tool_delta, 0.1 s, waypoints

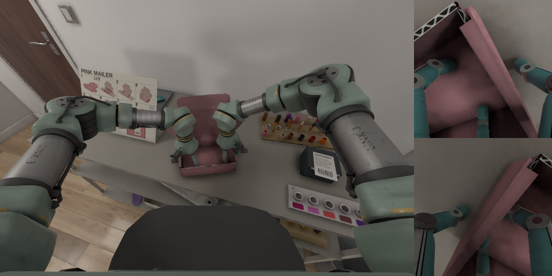R 102 593 421, 15 99 2, -98 15 -13, 44, tips 0 -30 147, 25 15 147, -26 15 146. L -79 597 394, 2 100 0, -99 2 -12, 93, tips 0 56 146, 46 -25 147, -48 -28 147. Base. Head 0 49. Camera 614, 0 75 66, 100 0 0

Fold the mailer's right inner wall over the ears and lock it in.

R499496490484500500501t500500500i501500500m499501500 L501502511497500501503t500500500i498499501m497496500 B500500500 E503499
